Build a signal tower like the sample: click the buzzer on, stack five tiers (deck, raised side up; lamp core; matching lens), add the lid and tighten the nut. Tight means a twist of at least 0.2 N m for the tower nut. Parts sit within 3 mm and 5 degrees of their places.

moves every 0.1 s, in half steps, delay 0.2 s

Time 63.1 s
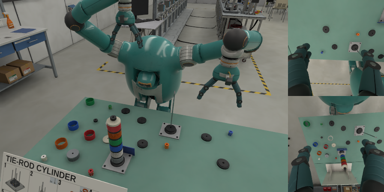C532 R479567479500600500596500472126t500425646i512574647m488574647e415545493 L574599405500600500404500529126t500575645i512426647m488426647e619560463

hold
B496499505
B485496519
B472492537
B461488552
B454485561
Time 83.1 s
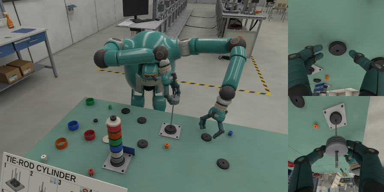C532 R539632449533593482550499587047t500469645i512532646m488532646e448591477 L587674437476596487550500413065t500542641i512460642m488460642e626578504

R500598502
R500598502
R500594502
R500580502
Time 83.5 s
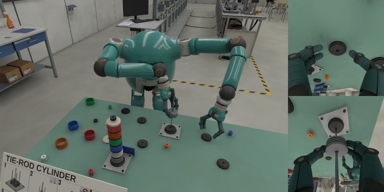C532 R539651449533593482550499586047t500469645i512532646m488532646e447599476 L587674437476596487550500413065t500542641i512460642m488460642e626578504

R498562502
R498544502e500518502
R500530502
R500514502
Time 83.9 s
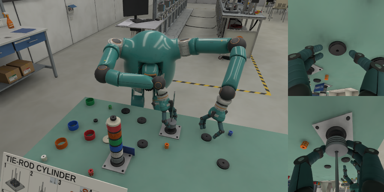C532 R539668449533593482550499586047t500468645i512532646m488532646e446610477 L587674437476596487550500413065t500542641i512460642m488460642e626578504

hold
hold
R500506502
R500512502
R498516502
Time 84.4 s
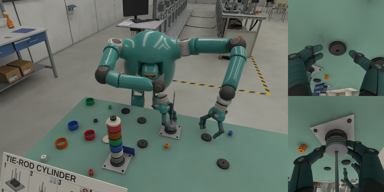C532 R539670449533593482550499586047t500468645i512532646m488532646e447611477 L587674437476596487550500413065t500542641i512460642m488460642e626578504

R498522502
R498528502
R498532502t500536485i500472492m500471491
R498532502
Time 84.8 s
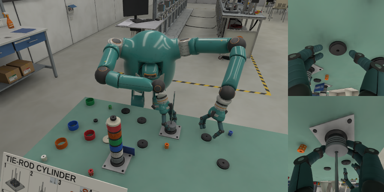C532 R539670449534592481550499586046t500468645i512532646m488531646e446612477 L587674438476596487550500413065t500542641i512460642m488460642e626578504

R498536502
hold
R498534502
R498524502
R498514502
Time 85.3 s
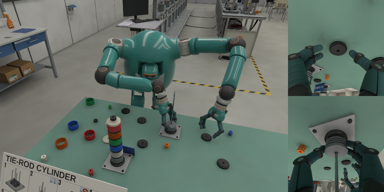C532 R539671449535592481550499586046t500468645i512531645m488531646e446612478 L587674438476596487550500413065t500542641i512460642m488460642e626578504

R498508502
R498502502
R498498502
R498496502
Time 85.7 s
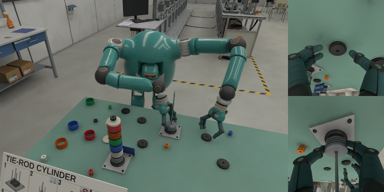C532 R539670449534592482550499586046t500468645i512531646m488531646e446612477 L587674437476596487550500413065t500542641i512460642m488460642e626578504

hold
R498496502
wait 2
Rt500532490i500476495m500476495
Rt500512500i500493501m500492501
Rt500490506i500516505m500516505
Rt500465503i500536502m500535502
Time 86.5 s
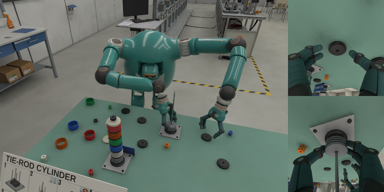C532 R539670449533593482550499586048t500467646i512532647m488532647e447611477 L587674437476596487550500413065t500542641i512460642m488460642e626578504

Rt500461499i500534499m500532500
Ri500522497m500523497
Rt500486496i500513496m500515496
hold
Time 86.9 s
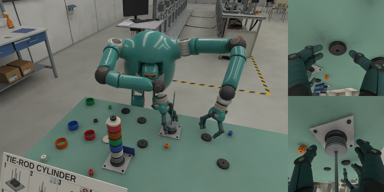C532 R539670450533593482550499586112t500434649i512564649m488562650e446611477 L587674437476596487550500413065t500542641i512460642m488460642e626578504

Rt500496498
Rm500502499 L498502496t500496495i500505494m500505494
L494508490t500493497i500503500m500503500
Rt500500501i500501500 L492514490t500486497i500510499m500510499
